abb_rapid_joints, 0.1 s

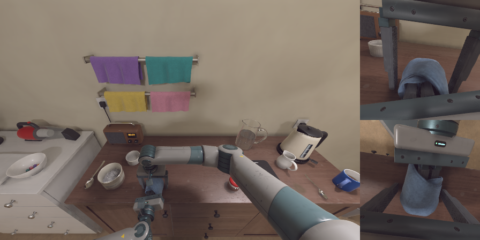R joints 64 0 -89 93 64 -92 -88, 475 137 128, 0 0 -100, 0 100 0, 115. L joints 12 36 -72 121 -56 -75 102, 513 146 134, 98 1 -21, 6 -96 26, 4. Torso joints 752. Base. Head 0 35. Camera 143 2 802, 82 0 -58, 0 -100 0
T_ROB_R: MoveAbsJ [63.9,-0.5,-88.7,92.8,63.5,-92.3,-87.7], vmax, fine, tool0;
T_ROB_R: g_MoveTo 115.0;
T_ROB_L: MoveAbsJ [11.6,35.6,-71.5,121.1,-55.8,-74.7,101.9], vmax, fine, tool0;
T_ROB_L: g_MoveTo 4.5;
Set_torso [752.1];
Set_base [0.0,0.0,0.0];
Set_head [0.0,34.9];

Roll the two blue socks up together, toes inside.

T_ROB_R: MoveAbsJ [63.6,-0.9,-89.0,93.3,63.4,-92.6,-87.2], vmax, fine, tool0;
T_ROB_R: g_MoveTo 75.0;
T_ROB_L: MoveAbsJ [11.6,35.6,-71.5,121.1,-55.8,-74.8,102.0], vmax, fine, tool0;
T_ROB_L: g_MoveTo 4.6;
Set_base [-0.1,0.1,0.0];
Set_head [-0.1,34.9];
